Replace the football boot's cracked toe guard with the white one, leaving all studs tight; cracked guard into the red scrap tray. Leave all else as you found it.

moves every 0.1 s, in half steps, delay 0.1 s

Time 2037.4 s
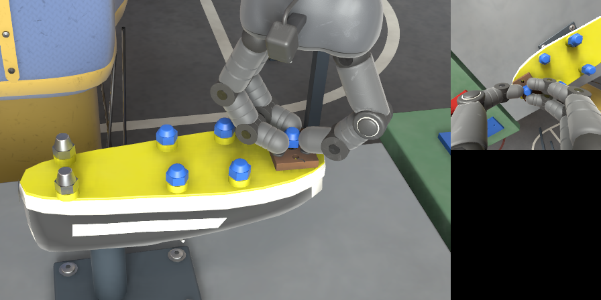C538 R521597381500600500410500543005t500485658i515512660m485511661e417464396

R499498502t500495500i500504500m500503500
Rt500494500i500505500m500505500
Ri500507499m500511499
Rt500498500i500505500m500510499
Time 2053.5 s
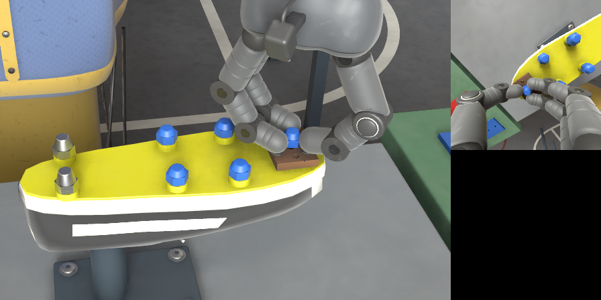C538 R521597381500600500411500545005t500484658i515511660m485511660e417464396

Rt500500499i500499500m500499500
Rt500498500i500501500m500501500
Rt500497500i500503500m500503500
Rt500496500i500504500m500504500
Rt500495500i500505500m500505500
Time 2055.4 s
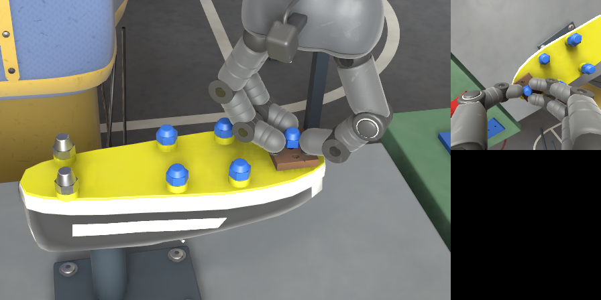C538 R521597380500600500411500545007t500484659i515514660m485514660e417464396

Ri500500499m500494499
R499498502t500501499i500499500m500499499
R500498500498498499500t500504498i500499499m500499498
Rt500506497i500497498m500497497
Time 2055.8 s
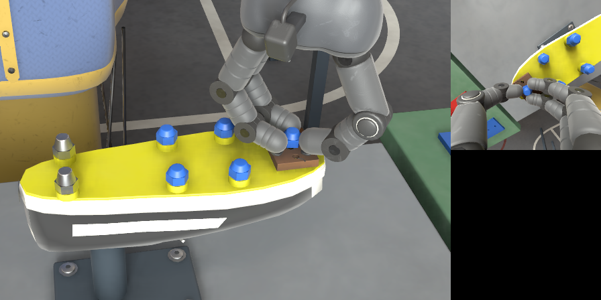C538 R521597380500600500410500544005t500484659i515512660m485512661e417464396

R500498503500498500500t500504498i500498499m500497498
Rt500500499i500499500m500499500
R499496502500498500500t500498501i500501501m500501501
Rt500496500i500503500m500502500
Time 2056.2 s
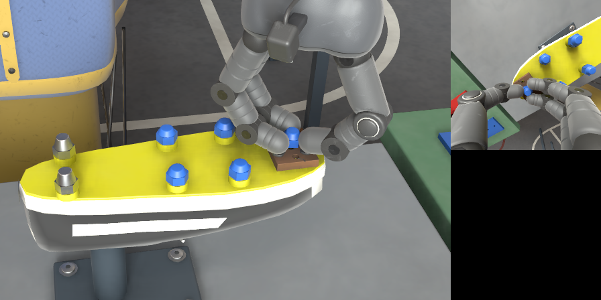C538 R521597380500600500410500543005t500484659i515511660m485513661e417464396

Rt500495500i500504500m500503500
Rt500495500i500505500m500505500
Rt500496500i500507500m500509500
Rm500508499
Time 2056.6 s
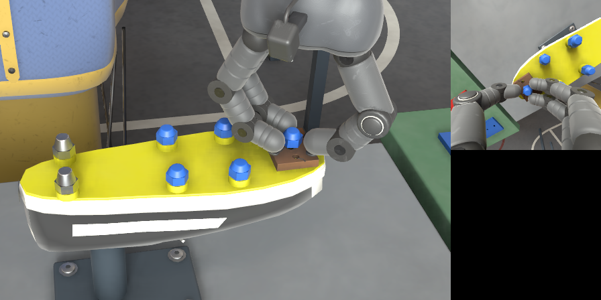C538 R521597380500600499410500543014t500479659i515516660m485516661e417463397

Rm500504499
Rm500500499
Rm500499500
hold
R500500503500502500500m500499500
R499500504500506500500t500505500i500496500m500496500
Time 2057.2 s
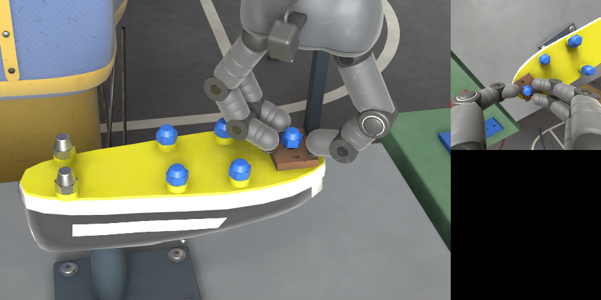C538 R521597380500600499410500543021t500478659i515520660m485521660e417464396

Ri500495500m500495500
Rt500505500i500495500m500495500
Rt500503500i500495500m500495500
Rt500503500i500495500m500495500
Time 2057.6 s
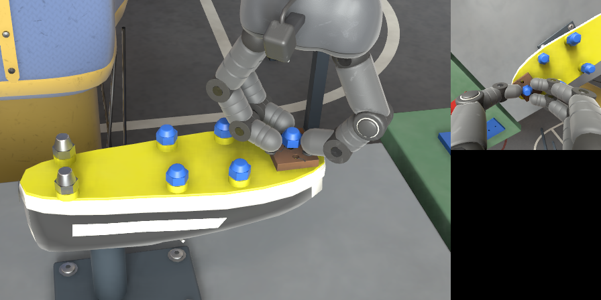C538 R520597381500600500411500545011t500483659i515516660m485516660e417464396

Rt500498500i500495500m500495500
Rt500498500i500495500m500495500
Ri500500499m500495500
Rt500501500i500499500m500498500
R502498501500498500500t500503499i500498499m500499499
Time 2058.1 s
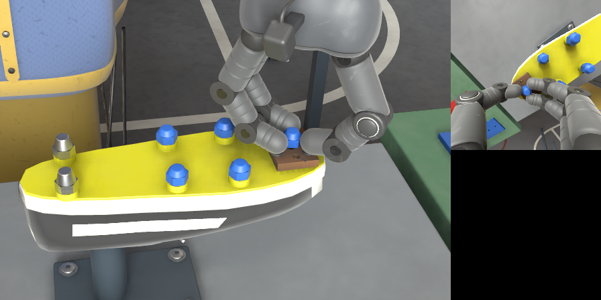C538 R520597381500600500411500545007t500482659i515511660m485510661e416464396

R502498501500496500500t500505498i500496499m500498498
R502498501500496500500t500503498i500497498m500498498
Rt500501499i500500499m500501499
Rt500497500i500506500m500506500
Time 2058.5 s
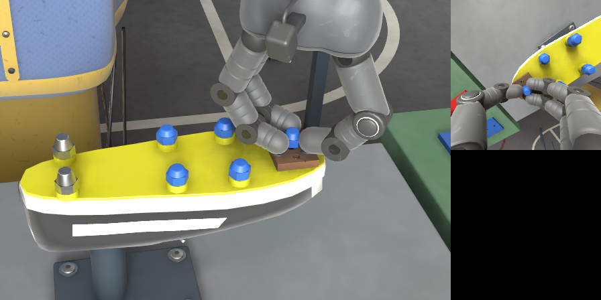C538 R521597381500600500410500543004t500484658i515510660m485511660e417464396

Rt500494500i500509500m500509500
Ri500509500m500509500
hold
Rm500502500
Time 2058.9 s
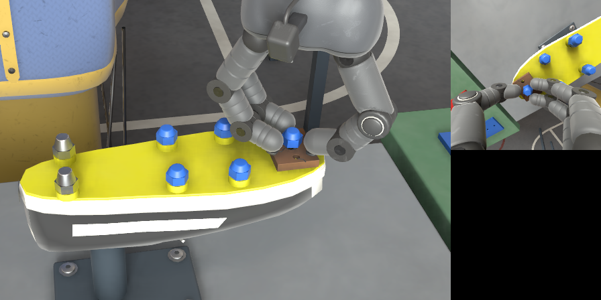C538 R521597381500600500410500543019t500479658i515519660m485520660e417464396

hold
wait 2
R499498502500502500500
R499498502500504500500t500505500i500496500m500496500
Ri500495500m500495500
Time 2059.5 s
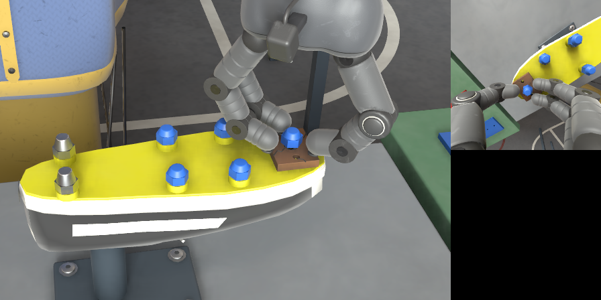C538 R521597381500600500410500544021t500478658i515521660m485521660e417464396

Rt500505500i500495500m500495500
Rt500503500i500495500m500495500
Rt500503500i500495500m500495500
Ri500495500m500495500
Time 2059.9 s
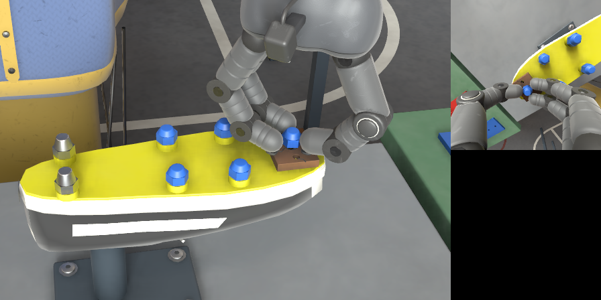C538 R521597381500600500411500545009t500484658i515515660m485515660e417464396

Rt500498500i500495500m500495500
Ri500495500m500495500
Rt500499500i500499500m500498500
R500498503500498500500t500503500i500499499m500499499
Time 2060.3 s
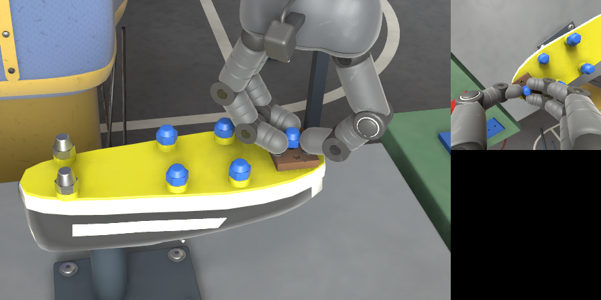C538 R520597381500600500411500545006t500482658i515510661m485511661e416464396

Rt500505498i500498498m500498498
R502500501500496500500t500504498
Rt500500499i500499500m500499500
Rt500497501i500501501m500501501
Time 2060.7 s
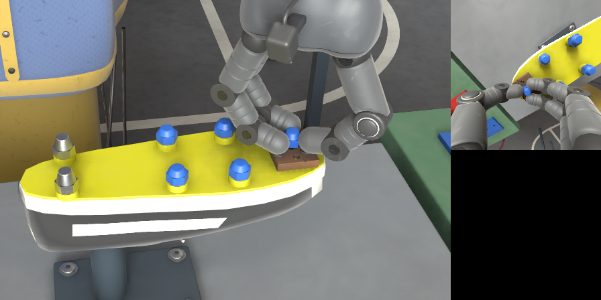C538 R521597381500600500410500543004t500484658i515510660m485511660e417464396

Rt500496501i500503501m500502501
Rt500495500i500504500m500504500
Rt500495500i500505500m500505500
R499498502t500496500i500510500m500510500
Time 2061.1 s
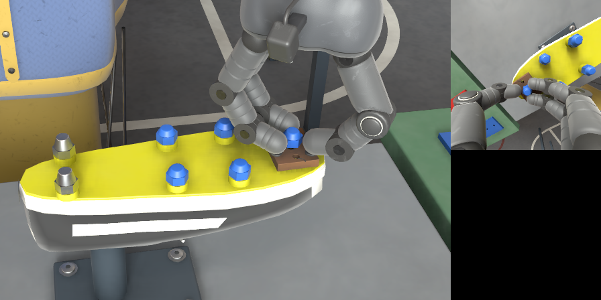C538 R521597381500600500410500543011t500480658i515513660m485513661e417464396

Rt500499500i500510500m500510500
Ri500507499
Ri500501499m500501499
R500498503i500498500m500498500
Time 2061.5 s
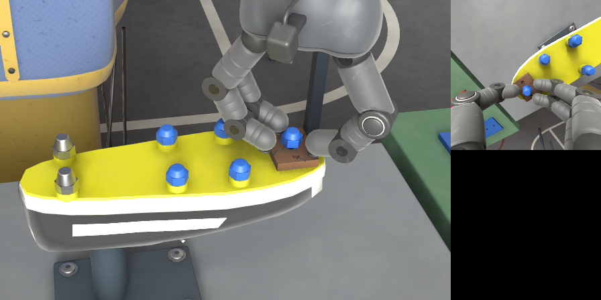C538 R520597381500600500410500543023t500478658i515523660m485523660e417464396

hold
hold
R500498503500504500500
R500498503500506500500t500504500i500496500m500496500
Ri500495500m500495500
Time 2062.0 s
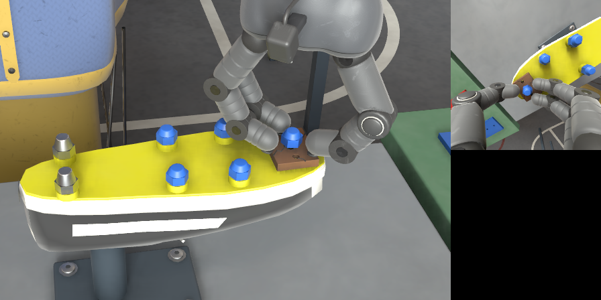C538 R521597381500600500410500543021t500478658i515521660m485521660e417464396

R500498503500502500500t500504500i500495500m500495500
Rt500503500i500495500m500495500
Rt500503500i500495500m500495500
Rt500503500i500495500m500495500
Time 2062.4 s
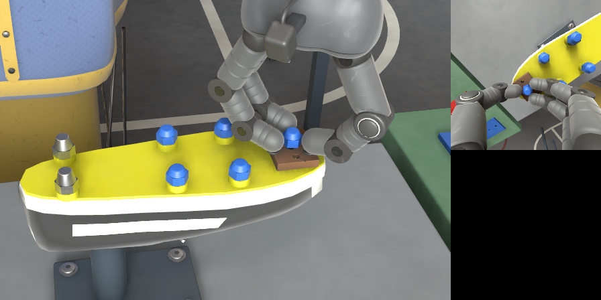C538 R521597381500600500411500546010t500483658i515514660m485515660e417464396

Rt500504500i500500499m500495500
Rt500499500i500501500m500495500
R499498502500498500500t500500499i500498499m500499499
R499498502t500502498i500495498m500499498
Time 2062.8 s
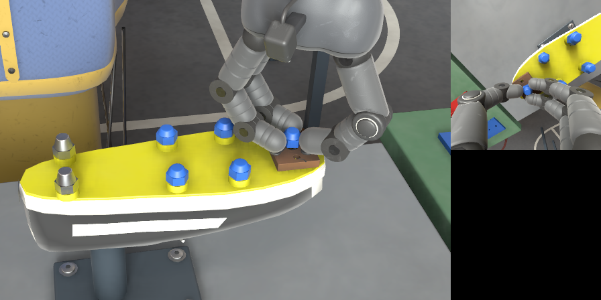C538 R521597381500600500411500545006t500483659i515513660m485510661e416464396

R500498500498496499500
Ri500498499m500499499
R500496503500498500500t500501500i500501500m500499500
Rt500498501i500502501m500500501
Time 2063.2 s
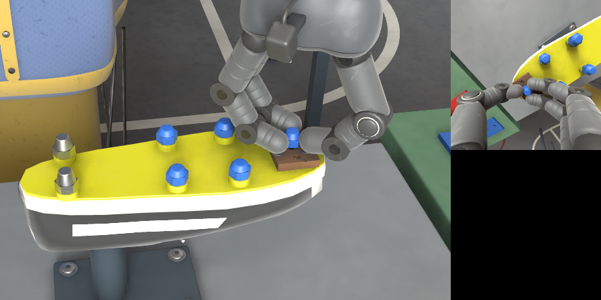C538 R521597381500600500410501543004t500484658i515512660m485511660e416464396

Rt500497500i500503500m500502500
R499498502t500495500i500504500m500503500
Rt500495500i500505500m500505500
Ri500507500m500510500
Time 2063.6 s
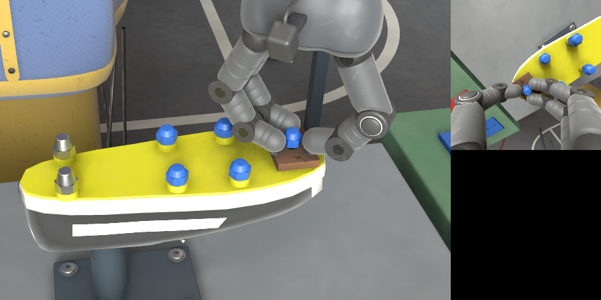C538 R521597381500600500410500543011t500481658i515515660m485513660e416464396

Ri500505500
Rm500505500
Rm500501500
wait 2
R500498503500502500500
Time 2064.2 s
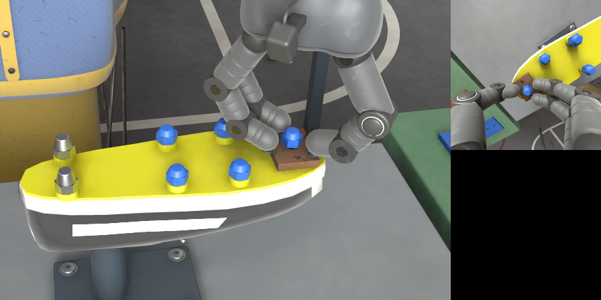C538 R521597381500600500410500543021t500478659i515521660m485521660e416464396

R500498503500504500500t500505500i500496500m500495500
Ri500495500
Rt500505500i500495500m500495500
Rt500503500i500495500m500495500
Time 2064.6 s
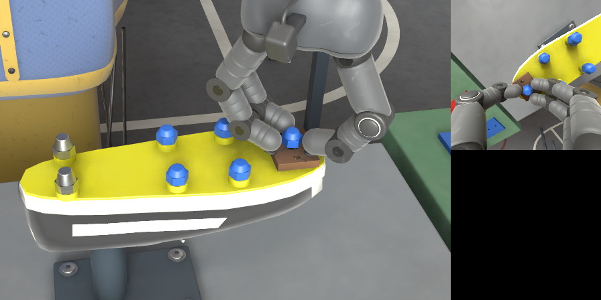C538 R521597381500600500411500545013t500482659i515517660m485517660e416464396

Rt500503500i500495500m500495500
Rt500503500i500495500m500495500
Rt500499500i500495500m500495500
R499498502i500500499m500494500
Rt500501499i500499499m500499499
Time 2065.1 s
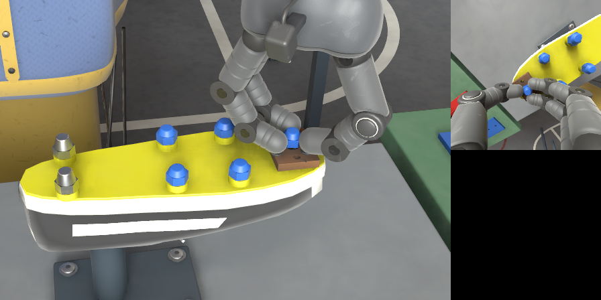C538 R521597381500600500411500545005t500484659i515512661m485512661e416464396

R502498501500498500500t500504498i500498498m500499498
R502498501t500506497i500496498m500498497
R499498502500496500500t500503498i500498499m500498498
Rt500499500i500499500m500499500
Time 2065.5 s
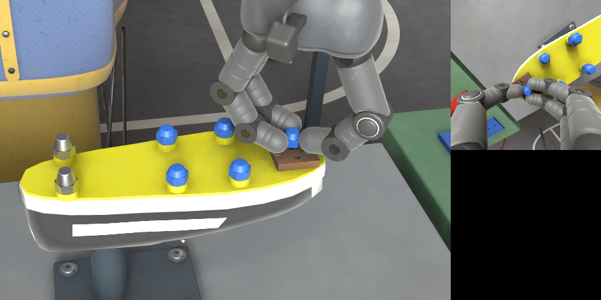C538 R521597381500600500410500544004t500485658i515512660m485511660e416464396

Rt500498501i500501501m500501501
Rt500497501i500503501m500502501
Rt500496500i500505500m500504500
Rt500495500i500506500m500505500
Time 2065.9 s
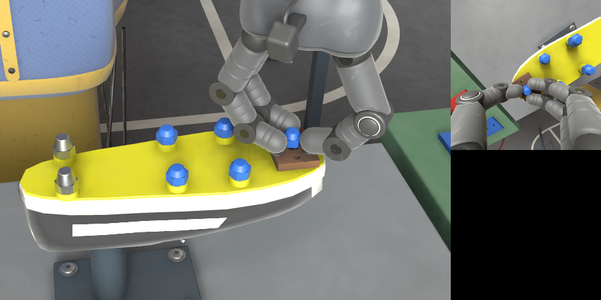C538 R521597381500600500410500543008t500482659i515513660m485512661e416464396

Rt500496500i500507500m500510500
Rm500507500
R500498503
Ri500501500m500501500
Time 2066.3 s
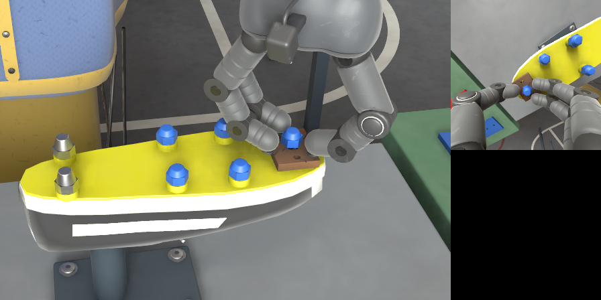C538 R520597381500600500410500543021t500478659i515521661m485521661e416464396

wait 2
R500498503500504500500
R500498503500506500500t500505500i500495500m500495500
Rt500506500m500494500
Ri500494500
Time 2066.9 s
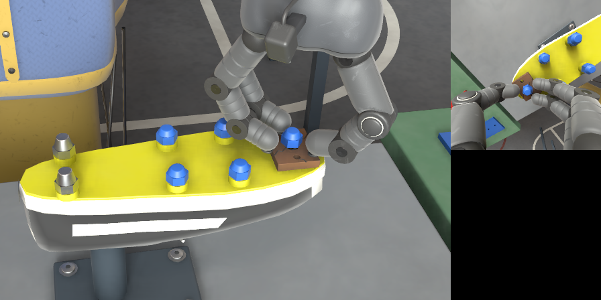C538 R521597381500600500411500545019t500479659i515520661m485520661e416464395

Rt500504500i500494500m500494500
Rt500503500i500494500m500494500
Rt500498499i500494499m500494499
Rt500498499i500500499m500494499
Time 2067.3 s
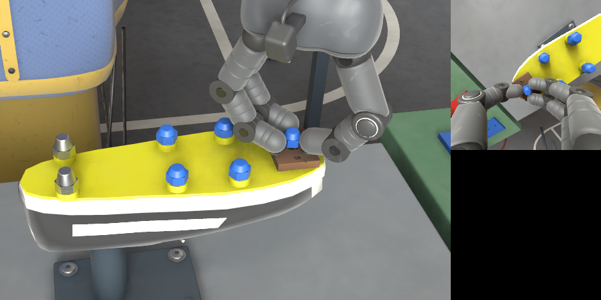C538 R521597381500600500411500545006t500484659i515513661m485513661e416464395

Rt500501499i500499499m500499499
R502498501t500504498i500497498m500498498
R502498501499498502500t500505498i500496498m500498498
R502496501499496502500
R500496503498496499500t500502499i500498499m500498499
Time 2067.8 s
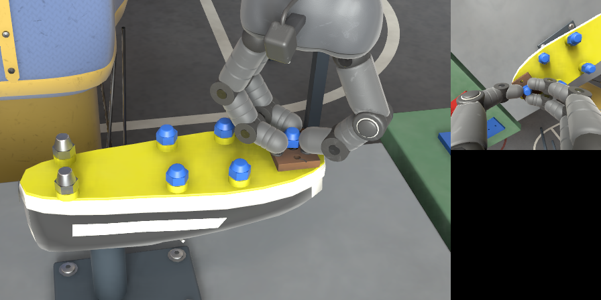C538 R521597381500600500410500544004t500485658i515511660m485511660e417464396

Rt500501500i500499500m500499500
Rt500499500i500501500m500501500
Rt500497500i500503500m500502500
Rt500496500i500504500m500504500
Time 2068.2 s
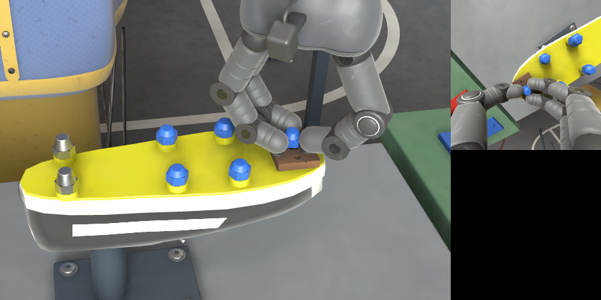C538 R521597381500600500410501543005t500484658i515512660m485511660e416464396

Rt500495500i500505500m500505500
Ri500508500m500509500
Ri500506500m500507500
Rt500499500i500503500m500504500
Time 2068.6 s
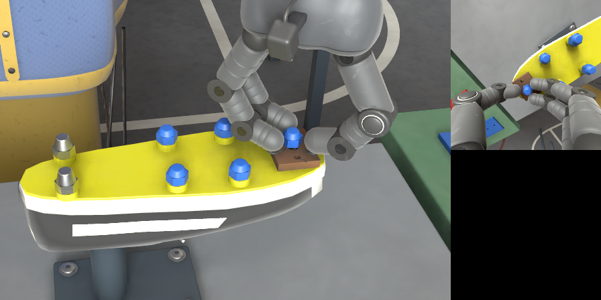C538 R521597381500600500410501543016t500479658i515518660m485517660e416464396

hold
hold
R500498500500502500500
R498498499500504500500t500505501i500495500m500495500
R499498502500504500500t500506501
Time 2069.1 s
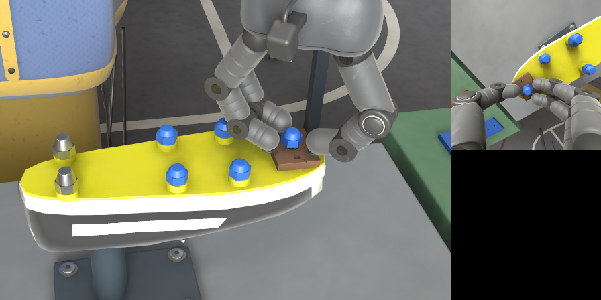C538 R521597381500600500410501544020t500478658i515521660m485520660e416464396

R499498502t500505500i500495500m500495500
Rt500504500i500495500m500495500
Rt500503500i500495500m500495500
Rt500498500i500495500m500494500
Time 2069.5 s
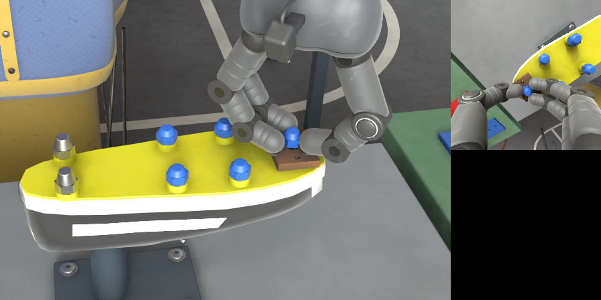C538 R521597380500600500411500545008t500484659i515514660m485515661e416464395

Ri500495499m500494499
Ri500494500m500493499
Rt500503499i500499499m500498498
R502498501500498500500t500505498i500499499m500498498
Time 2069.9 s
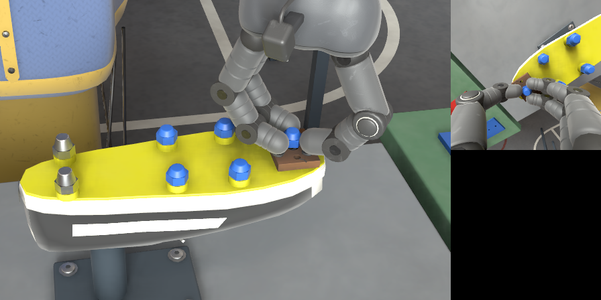C538 R520597381500600500411500545006t500482659i515509661m485511661e416464395

R502500501500496500500t500506497i500498497m500496497
R502498501t500504498i500498498m500497498
R500498503500498500500t500501500i500499500m500499500
Rt500498501i500501501m500501501
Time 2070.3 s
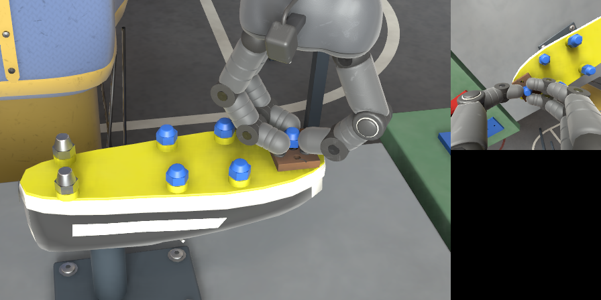C538 R521597381500600500410500543004t500485658i515510660m485512661e416464396

Rt500496501i500502501m500502501
Rt500495500i500504500m500503500
Rt500495500i500505500m500505500
Rt500495500i500511500m500509500
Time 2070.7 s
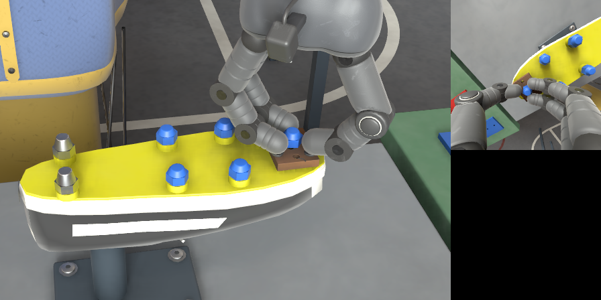C538 R521597381500600500410500543010t500480659i515513660m485514661e416464396

Rt500498500i500508500m500509499
R499498502i500505500m500508499
Rm500503500
Rm500499500
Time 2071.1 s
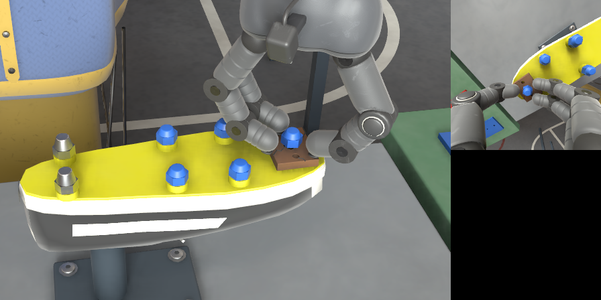C538 R521597380500600500410500543022t500478659i515521660m485523660e416464396

Rm500497500
R500496503500502500500
R500496503500506500500t500505500i500495500m500496500
Rm500495500
Ri500495500m500495500
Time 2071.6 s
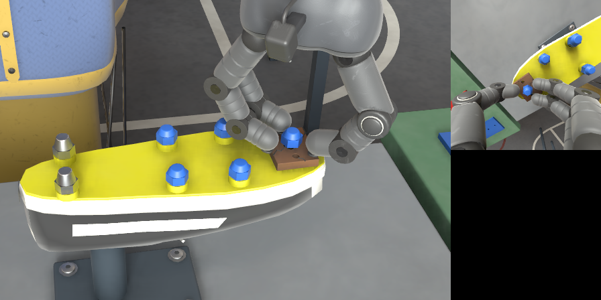C538 R521597381500600500411500545017t500480659i515519660m485520660e416464395

Rt500503500i500495500m500495500
Rt500503500i500495500m500495500
Rt500504500i500495500m500495500
Rt500504500i500495500m500495500
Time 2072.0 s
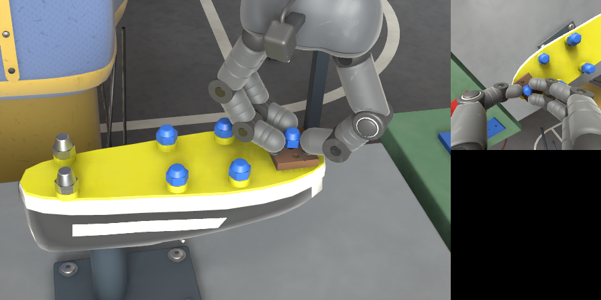C538 R521597381500600500411500545008t500484659i515514660m485514660e416464395

Rt500499500i500499500m500495500
Rt500498499i500500499m500494499
R499498502500498500500t500502498i500498498m500499498e505498507
R500498500500496500500t500505497i500496498m500499498e505498507
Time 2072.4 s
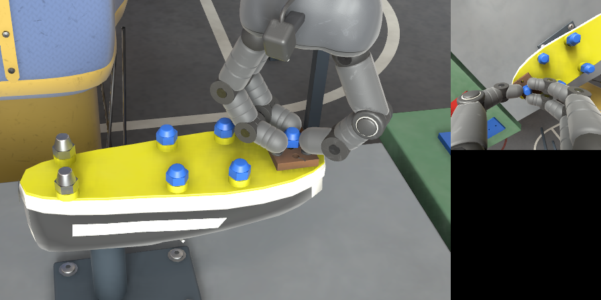C538 R520597381500600500411500545006t500483659i515511660m485511661e416464395

R502498501500496500500t500505498i500497499m500499499
Rt500501500i500499500m500499500
R499498502t500497501i500502501m500500501
Rt500496500i500503500m500501500
Rt500495500i500504500m500503500
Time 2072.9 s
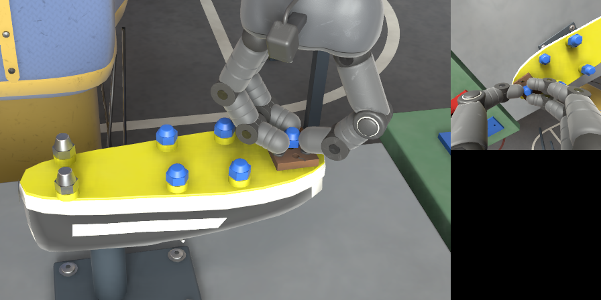C538 R521597381500600500410500543006t500483659i515512660m485512661e416463396

Rt500495500i500505500m500504500
Rt500496500i500508500m500510500
Ri500506500m500510500
Rm500506500
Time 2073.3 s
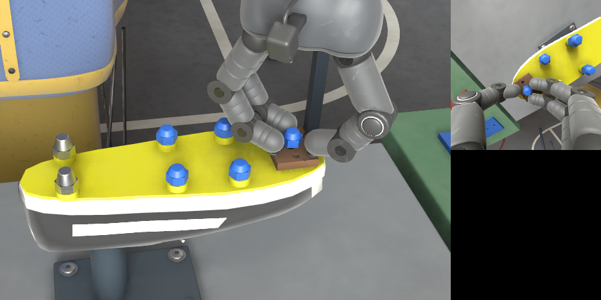C538 R521597380500600500410500543016t500478659i515517660m485517661e416463396

Rm500501500
hold
Rt500501500m500498500
hold
R500498503500502500500t500505500i500495500m500495500
Rt500505500m500494500
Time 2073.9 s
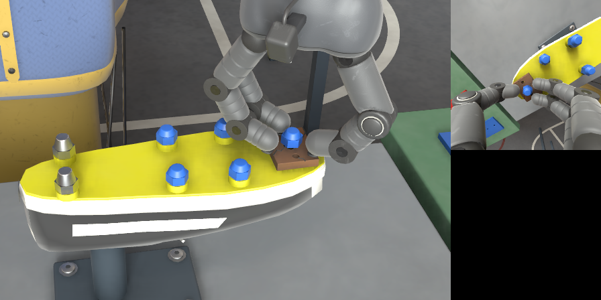C538 R521597380500600500410500543020t500478659i515520660m485521661e416464396

R500498503500502500500i500495500m500494500
Rt500503500i500494500m500494500
Rt500503500i500495500m500494500
Rt500504500i500494500m500494500
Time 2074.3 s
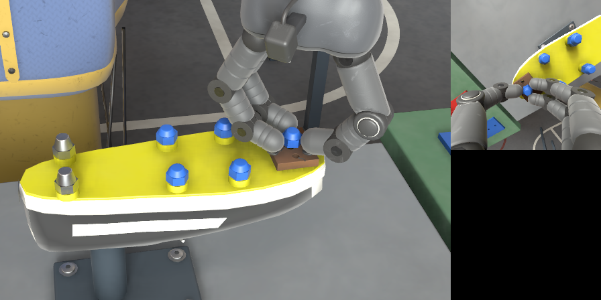C538 R521597381500600500410500544008t500483659i515514661m485514661e416464396

Rt500499499i500499499m500494499
Rt500500498i500499498m500498498
Rt500503498i500498498m500498498
R499498502499498502500t500505497i500496498m500497497
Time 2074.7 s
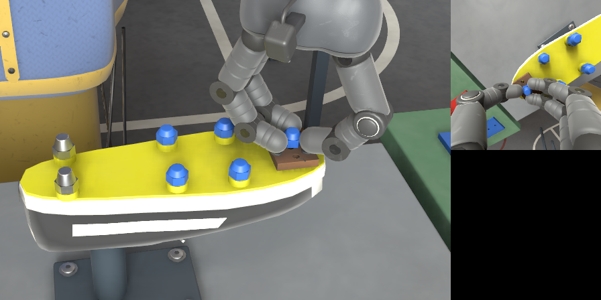C538 R521597381500600500410500544005t500484658i515512660m485511661e416464396

Rt500503499i500498499m500498498
R500498503500498500500m500498499
Rt500501500i500499500m500499500
Rt500499500i500501500m500501500
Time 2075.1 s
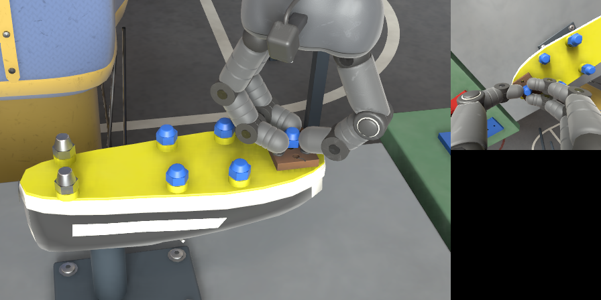C538 R521597381500600500410500543004t500485658i515511660m485511660e417464397

Rt500497500i500503500m500502500
Rt500496500i500504500m500504500
Rt500495500i500505500m500505500
Ri500508500m500510500
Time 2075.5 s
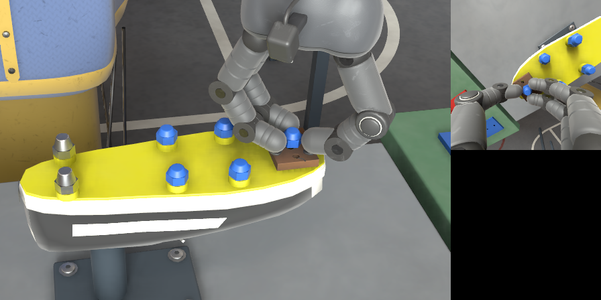C538 R521597381500600500410500543010t500481658i515514660m485514661e417464397

Ri500506500m500507499
Rm500504499
hold
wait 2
R500496500498502499500t500505500i500496500m500496500
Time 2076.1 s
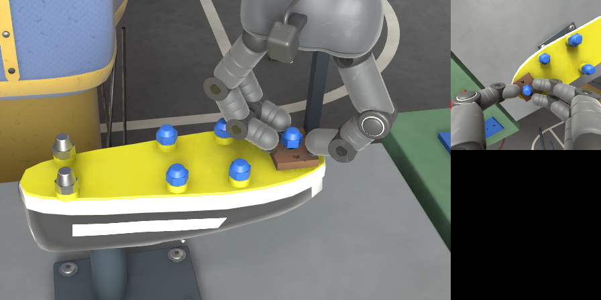C538 R521597381500600500410500543020t500478658i515521660m485521660e417464397

Rt500506500i500495500
R499498502500502500500m500496500
Rt500503500i500495500m500496500
Rt500503500i500495500m500496500
